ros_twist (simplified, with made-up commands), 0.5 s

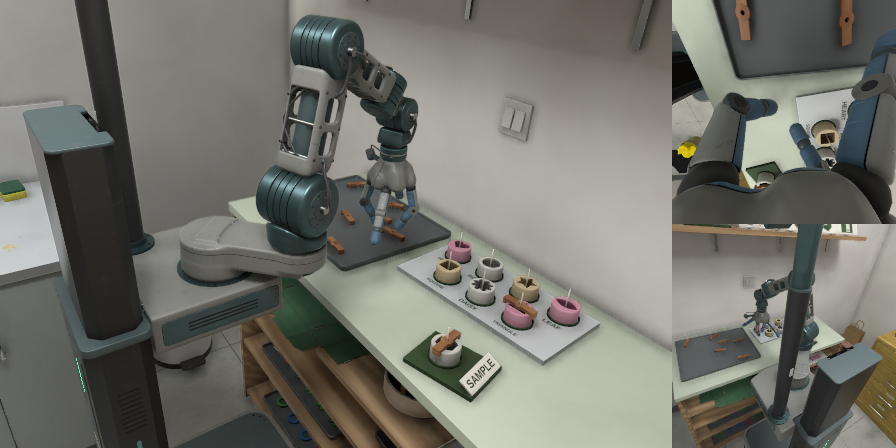R 474 -28 134, 0 0 -100, 61 -80 0, 31, tips 0 -25 158, 124 0 139, 0 25 158, -123 0 139. Base. Camera -273 -868 713, 51 72 -47, 82 -57 3

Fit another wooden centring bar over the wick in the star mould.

twist: {linear: {x: -0.072, y: 0.220, z: -0.013}, angular: {x: -0.01, y: 0.00, z: 0.41}}
gripper: {position: 0.031}
thumb: {thumb_x: 0.000, thumb_y: 0.000, thumb_z: 0.000}
index: {index_x: 0.000, index_y: 0.000, index_z: 0.000}
middle: {middle_x: 0.000, middle_y: 0.000, middle_z: 0.000}
ring: {ring_x: -0.003, ring_y: 0.000, ring_z: -0.001}
cmd_vel: {linear: {x: 0.000, y: 0.000}, angular: {z: 0.000}}
